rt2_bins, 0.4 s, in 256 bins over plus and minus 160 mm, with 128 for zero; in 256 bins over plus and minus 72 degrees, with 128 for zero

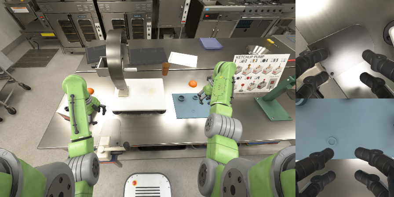R 561 -382 138, -1 1 -100, 2 -100 -1, 27, tips 18 -22 147, 18 22 146, -18 22 147, -18 -22 147. L 431 282 176, 0 0 -100, 88 -48 0, 45, tips 18 31 147, 18 -30 146, -18 -31 147, -18 31 147. Base. Head 0 53. Camera 109 -1 766, 60 -1 -80, -1 -100 0

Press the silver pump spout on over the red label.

0 135 55 124 128 128 128 199 128 128 128 128 128 128 128 128 128 128 128 128 128 128 128 128 128 128 163 128 128 128 128 128 128 128 128 128 128 128 128 128 128 128 128 128
